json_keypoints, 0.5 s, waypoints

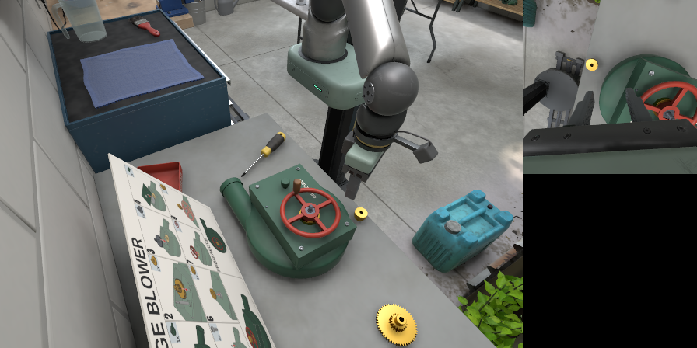R 341 505 154, 0 -1 -100, 91 41 0, 47. Camera 704 757 629, -32 -59 -74, -87 50 -2
{"arm": {"points": [341.2, 505.4, 274.0, 310.1, 491.0, 154.2, 371.6, 518.6, 153.9]}}

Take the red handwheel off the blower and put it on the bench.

{"arm": {"points": [429.3, 499.4, 305.9, 399.5, 517.0, 186.2, 457.3, 482.2, 185.7]}}
